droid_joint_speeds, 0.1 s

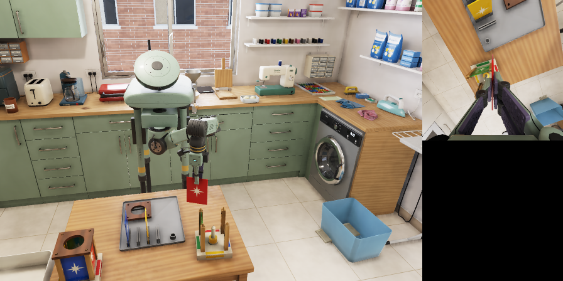R joints -65 117 76 77 -115 -109 -93, 719 185 1080, 0 -1 -100, -96 29 0, 2. Torso joints 603. Base. Camera 1821 122 1803, -90 10 -43, 10 99 2

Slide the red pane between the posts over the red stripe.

[-0.02, -0.02, 0.19, -0.39, 0.14, -0.05, -0.33, 1.00, 0.009, 0.000, 0.000, 0.00]
